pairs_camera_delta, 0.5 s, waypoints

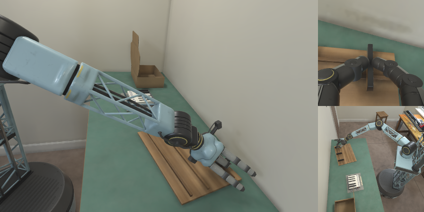R 238 202 718, 66 49 57, 44 37 -82, 3, tips 0 -15 175, 30 114 165, 0 11 177, -30 116 164. Base. Camera 555, 10 -88 -47

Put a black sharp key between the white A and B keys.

position x=+1 y=-19 z=-10 rotation rx=+0.0 ry=-0.1 rz=+0.0 grip=-3 thumb thumb_x=+0 thumb_y=+17 thumb_z=-8 index index_x=+0 index_y=-10 index_z=+6 middle middle_x=+0 middle_y=-27 middle_z=-14 ring ring_x=+0 ring_y=-15 ring_z=+10 | base forward=+0 left=+0 turn_left=+0.0
